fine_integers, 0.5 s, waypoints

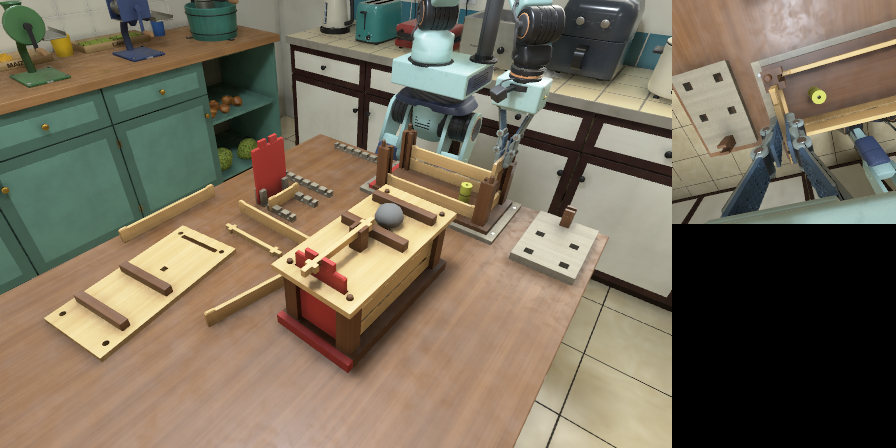R 426 418 174, -1 0 -100, 0 -100 0, 7. Base. Camera 1339 662 625, -62 -50 -60, -63 77 0
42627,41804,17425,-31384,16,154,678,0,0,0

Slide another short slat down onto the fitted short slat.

42459,41672,14187,-31365,15,165,0,-5,14,0
